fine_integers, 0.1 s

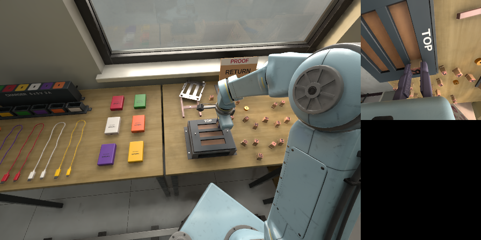R 392 325 83, 1 0 -100, 72 69 1, 18. Base. Camera -4 229 628, 45 35 -82, 62 -78 0
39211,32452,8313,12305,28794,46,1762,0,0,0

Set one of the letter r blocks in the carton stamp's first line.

39211,32452,8322,12304,28794,48,2775,-14,13,-2
